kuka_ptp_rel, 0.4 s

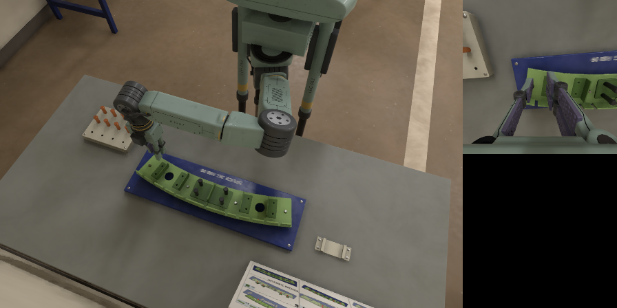R joints -23 111 77 106 66 96 98, 601 -252 959, 0 1 -100, 8 100 1, 24. Torso joints 602. Base. Camera 985 176 1823, -45 -20 -87, -36 93 -3

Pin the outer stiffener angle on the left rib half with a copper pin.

PTP_REL {A1 14.36, A2 0.07, A3 2.45, A4 -5.69, A5 0.98, A6 -0.01, A7 -10.81}
